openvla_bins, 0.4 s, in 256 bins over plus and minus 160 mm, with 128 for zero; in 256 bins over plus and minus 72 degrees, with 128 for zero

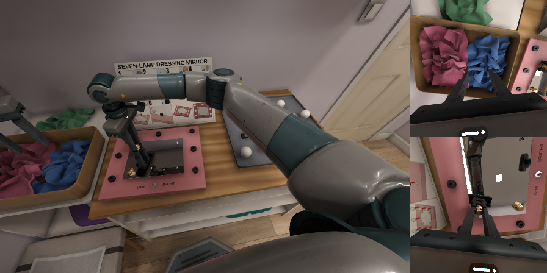R -288 32 648, 0 65 76, -14 75 -65, 24. L -570 30 516, 0 65 76, 90 -33 29, 60. Base. Head -19 49. Camera 568, 0 -65 -76

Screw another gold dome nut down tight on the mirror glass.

128 128 128 128 149 152 1 128 128 128 128 128 128 119 128 128 128 128 128
